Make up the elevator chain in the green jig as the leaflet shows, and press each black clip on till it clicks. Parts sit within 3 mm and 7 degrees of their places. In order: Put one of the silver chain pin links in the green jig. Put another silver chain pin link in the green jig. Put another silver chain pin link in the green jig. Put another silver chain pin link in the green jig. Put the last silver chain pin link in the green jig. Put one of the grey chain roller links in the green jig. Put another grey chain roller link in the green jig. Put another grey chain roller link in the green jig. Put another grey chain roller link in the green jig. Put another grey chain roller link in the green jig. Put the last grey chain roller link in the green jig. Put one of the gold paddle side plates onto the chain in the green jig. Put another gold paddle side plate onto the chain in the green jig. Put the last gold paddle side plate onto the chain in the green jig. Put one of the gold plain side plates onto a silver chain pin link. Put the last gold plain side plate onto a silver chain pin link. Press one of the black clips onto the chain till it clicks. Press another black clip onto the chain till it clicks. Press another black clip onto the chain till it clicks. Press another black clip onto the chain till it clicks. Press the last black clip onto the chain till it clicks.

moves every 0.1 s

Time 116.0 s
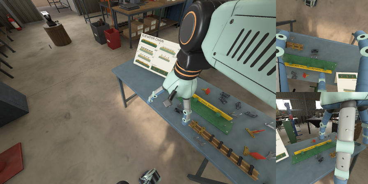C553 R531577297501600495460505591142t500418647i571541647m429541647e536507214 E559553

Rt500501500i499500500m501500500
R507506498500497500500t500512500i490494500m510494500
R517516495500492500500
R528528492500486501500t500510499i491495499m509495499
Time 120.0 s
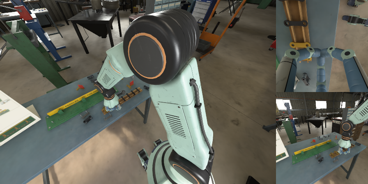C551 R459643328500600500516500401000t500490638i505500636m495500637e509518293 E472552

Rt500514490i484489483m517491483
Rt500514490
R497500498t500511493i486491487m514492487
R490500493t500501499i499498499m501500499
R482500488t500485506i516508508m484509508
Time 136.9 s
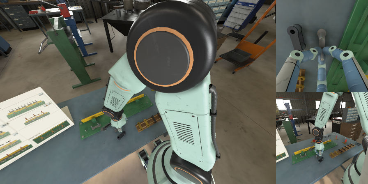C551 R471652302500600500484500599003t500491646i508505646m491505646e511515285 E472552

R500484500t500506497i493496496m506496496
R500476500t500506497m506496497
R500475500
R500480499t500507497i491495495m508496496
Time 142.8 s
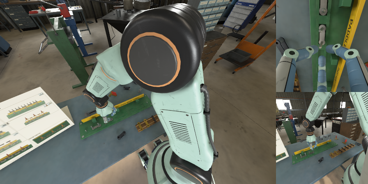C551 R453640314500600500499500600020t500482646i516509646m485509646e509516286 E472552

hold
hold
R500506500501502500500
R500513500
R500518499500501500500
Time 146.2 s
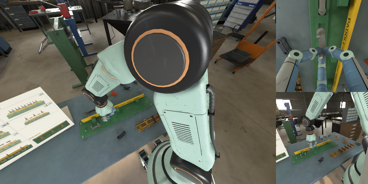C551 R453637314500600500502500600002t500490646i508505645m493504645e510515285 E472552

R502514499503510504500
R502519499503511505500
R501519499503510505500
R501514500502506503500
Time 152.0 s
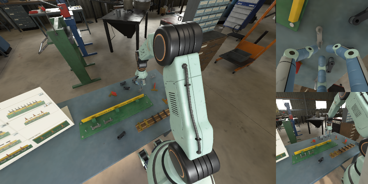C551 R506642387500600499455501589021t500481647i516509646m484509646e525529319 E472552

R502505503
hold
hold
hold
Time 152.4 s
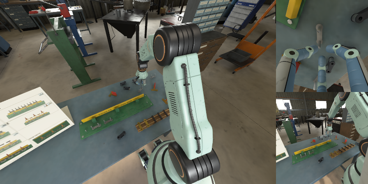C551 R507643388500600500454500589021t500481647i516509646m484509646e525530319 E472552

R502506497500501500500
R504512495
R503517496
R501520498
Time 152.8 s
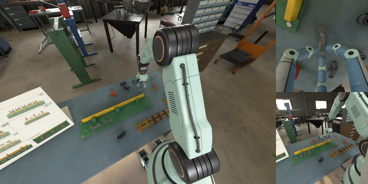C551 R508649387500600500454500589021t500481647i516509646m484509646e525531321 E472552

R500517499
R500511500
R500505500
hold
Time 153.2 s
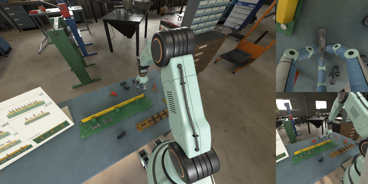C551 R508653386500600500454500589021t500481647i516509646m484509646e524533323 E472552

hold
Rt500505500i496498500m504498500
hold
Rt500505500i496498500m504498500
Rt500505500i496498500m504497500
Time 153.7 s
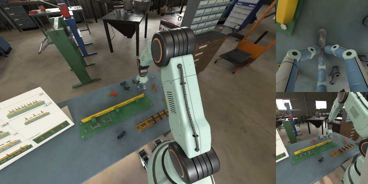C551 R508653386500600500454500589013t500486647i513508646m488507647e524533323 E472552

Ri496498500m504498500
Rt500502499i498499499m502499499
Rt500505498i494496497m506496497
Rt500502499i498498499m503498499
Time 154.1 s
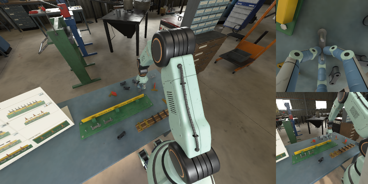C551 R508653386500600500454500589005t500490646i510506646m491505646e524533323 E472552

Rt500505498i494496497m507496497
Rt500509496i489494494m511494494
R501499500t500509495m511494493
R501495500
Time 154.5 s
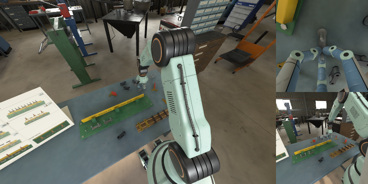C551 R508653386500600500454500589002t500491646i509505646m492505646e525533323 E472552

R500488500t500507496i491495494m509495494
R500480500
R500475500t500508496i489494494m510494494
R500477500
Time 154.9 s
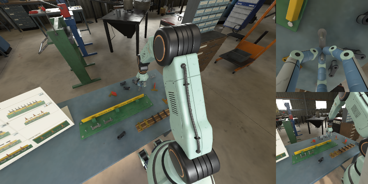C551 R508645387500600501454499589002t500491646i509505645m492504645e526530319 E472552

R500483500
R500491500
hold
R500500500499500500500
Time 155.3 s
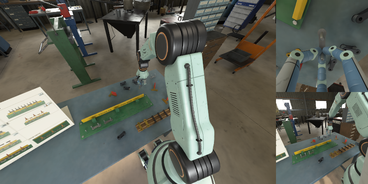C551 R508641387500600501454499589002t500491646i509505646m492504645e526528317 E472552

hold
hold
R493499488501502500500
R486498475502505501500
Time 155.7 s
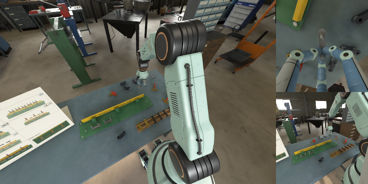C552 R507641384500600500455500590002t500491646i509505646m492504645e526527316 E472552

R479496462502508502500
R474496453502511502500
R472497450503513502500
R472497450503513503500
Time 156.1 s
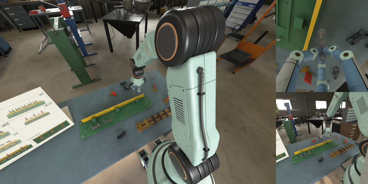C551 R496639366498600505470494595002t500491646i509505646m492504645e524518303 E472552

R472498449502514504500
R472499449502515504500
R472500450502514504500
R472502449502514504500
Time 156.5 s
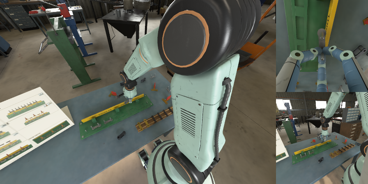C551 R483639343494599511492489599002t500491646i509505646m492504645e523512290 E472552

R473506452502512504500
R474509454501511504500
R481512467501508503500
R489515480500505502500
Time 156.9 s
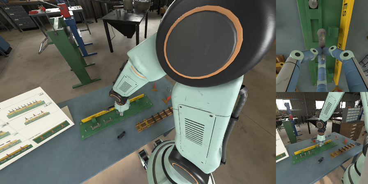C551 R473642325492598516508485599002t500491646i509505646m492504645e521511285 E472552

R495516491m510495494
R498513498
hold
R500502500
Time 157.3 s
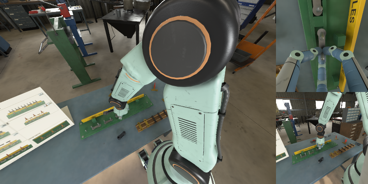C551 R472648322491598515510486598002t500491646i509505646m492505645e517513287 E472552

hold
hold
R501503500500501501500
R501507500500502501500
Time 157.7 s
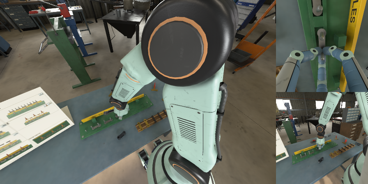C551 R472649322490598515511486598002t500491646i509505646m492505645e517513287 E472552

R501506500
R500503500501499500500
R500501500501492499500
R500501500501486499500
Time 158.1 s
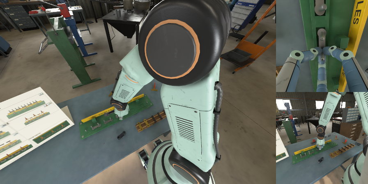C551 R472650322490598516503485599002t500491646i509505646m492505645e515514288 E472552

R500501500501486499500
R500501499500488500500
R499501500499492501500
R499501500498496501500
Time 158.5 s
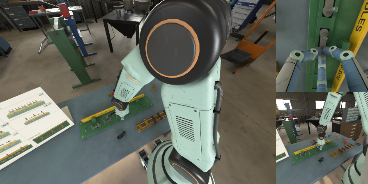C551 R471650322487598513488485598002t500491646i508505646m492504645e516514288 E472552

R501501500495498497500
R501500500492499494500
R499500501489499493500
R498501502488498492500
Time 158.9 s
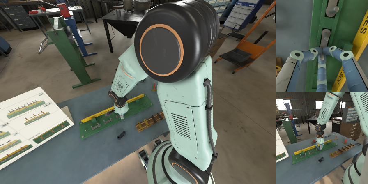C551 R472651322496600500485499599002t500492646i508505646m492504645e514516291 E472552

R498501502489497492500i489493493m511496495
R498501502490497493500t500506497i492495495m508497496
R499501501494498496500t500502499i497498498m503499498
Rt500499500i501500500m499500500
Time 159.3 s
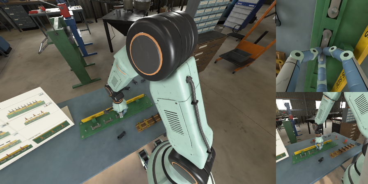C551 R471651322504599488482512598003t500491646i508506645m491505646e510520296 E472552

Rt500497500i503502501m498501500
Rt500497500i503502500m497502500
Rt500497500
Ri501500500
Rt500498500i502500500
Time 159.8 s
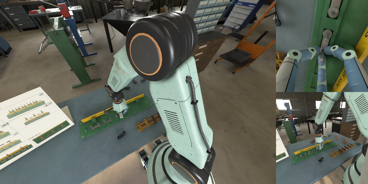C551 R471651322504599489482512598011t500487646i512507646m488507646e510520296 E472552

Rt500498501i502500501m499501501
hold
hold
R500490500t500499500
R500480500t500496500i503502500m497502500
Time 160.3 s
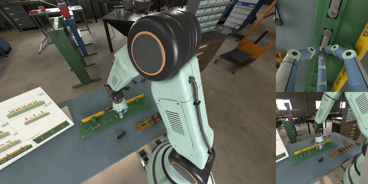C551 R471648322504599489482512598014t500485647i513508647m487508647e511519295 E472552

R500471501
R502468503
R507474511
R514484521501501500500
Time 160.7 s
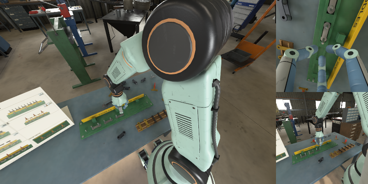C551 R473636326504599489483511598021t500481647i516509647m484509647e517514290 E472552

R523491535
R530496545501501500500
R534499551502502500500
R534502552502502500500
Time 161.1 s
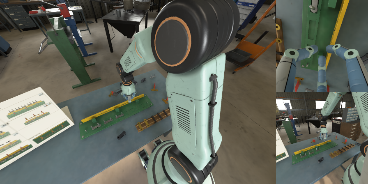C551 R487635346503600491485510598021t500481647i516510647m484509647e521515295 E472552

R534503552502502500500
R534503552503503499500
R534503552503503499500
R534503551502502500500
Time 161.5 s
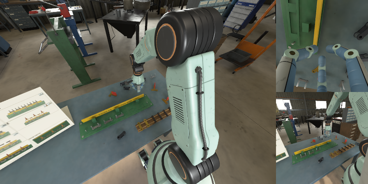C551 R502636369502600493489507599021t500481647i516510647m484509647e524520306 E472552

R534503551503502500500
R534503552503502500500
R534503552503502500500
R534503551503503500500
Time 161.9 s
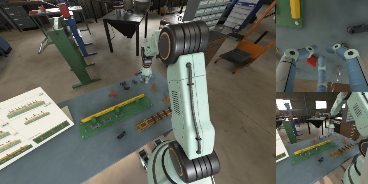C551 R517637391501600496492504600021t500481647i516510647m484509647e529528319 E472552

R534503551
R534503552502502500500
R534504552503502501500
R532505550503502501500
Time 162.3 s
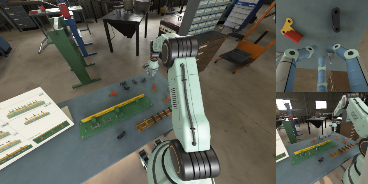C551 R532638414500600498495502600021t500481647i516510647m484509647e535542332 E472552

R529507545502502500500
R525510538
R516512525502501500500
R507510512
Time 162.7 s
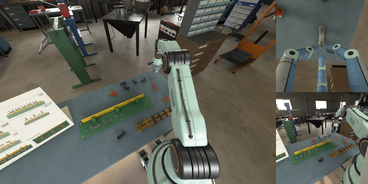C552 R541642427500600499497501600021t500481647i516510647m484509647e541560343 E472552

R502505504
hold
hold
hold
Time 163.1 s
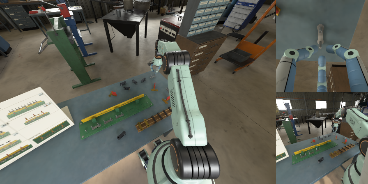C551 R542643429500600500497500600021t500481647i516510647m484509647e542561344 E472552

R500506498500501500500
R500512496500502500500
R500518496500502500500
R500520499
